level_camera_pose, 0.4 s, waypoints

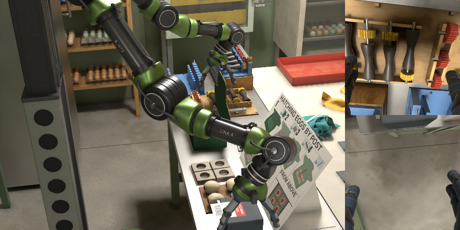R 165 894 1005, 0 100 0, 99 0 13, 126, tips 0 -75 146, 12 74 147, -12 74 147. L 160 938 1981, 0 100 0, -99 0 -13, 126, tips 0 75 145, 12 -74 147, -12 -74 147. Base. Camera 1051, -2 48 87, 100 4 0
R541723501500600500599500513126t500500500i500500500m500500500 L540735745500600500401500487126t500500500i500500500m500500500 B500500500

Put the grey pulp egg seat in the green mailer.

R541715501500600500599500513126 L540727745500600500401500487126
